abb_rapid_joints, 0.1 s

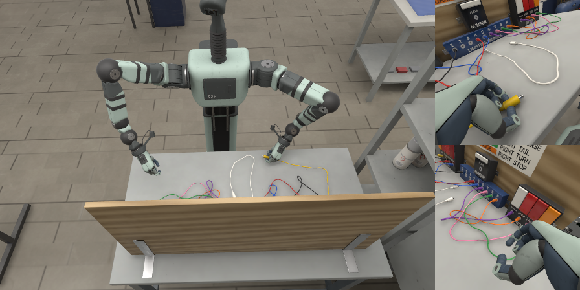R joints 144 40 -27 122 -33 -6 -48, 403 -286 147, -11 41 -91, 97 26 0, 10, tips 14 24 91, 14 55 92, 5 37 62, -8 34 55. L joints 94 52 -15 123 -59 9 -78, 266 234 -1, -11 -51 -85, -97 23 -1, 2, tips 14 -29 90, 15 -50 91, 5 -37 58, -8 -34 52. Torso joints 831. Base. Camera 1077 -1 1247, -59 -1 -81, 2 100 -3
T_ROB_R: MoveAbsJ [144.4,39.6,-27.3,122.2,-32.7,-6.4,-48.3], vmax, fine, tool0;
T_ROB_R: g_MoveTo 9.9;
T_ROB_R: Set_thumb [14.2,23.5,90.7];
T_ROB_R: Set_index [14.4,55.1,91.8];
T_ROB_R: Set_middle [5.5,36.9,61.9];
T_ROB_R: Set_ring [-8.4,33.6,55.2];
T_ROB_L: MoveAbsJ [94.1,52.1,-14.9,123.4,-58.9,8.5,-78.4], vmax, fine, tool0;
T_ROB_L: g_MoveTo 1.9;
T_ROB_L: Set_thumb [14.3,-28.8,89.6];
T_ROB_L: Set_index [15.3,-49.5,90.6];
T_ROB_L: Set_middle [5.5,-37.0,57.6];
T_ROB_L: Set_ring [-8.3,-33.9,51.9];
Set_torso [830.8];
Set_base [0.0,0.0,0.0];

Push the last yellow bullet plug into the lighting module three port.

T_ROB_R: g_MoveTo 10.4;
T_ROB_R: Set_thumb [14.3,23.5,90.7];
T_ROB_R: Set_index [14.3,54.9,91.8];
T_ROB_R: Set_middle [5.4,36.7,61.9];
T_ROB_R: Set_ring [-8.4,33.8,54.6];
T_ROB_L: g_MoveTo 0.0;
T_ROB_L: Set_thumb [15.6,-39.5,84.4];
T_ROB_L: Set_index [17.1,-39.6,85.5];
T_ROB_L: Set_middle [5.5,-37.0,55.1];
T_ROB_L: Set_ring [-8.3,-33.9,50.0];
Set_base [0.2,0.0,0.0];
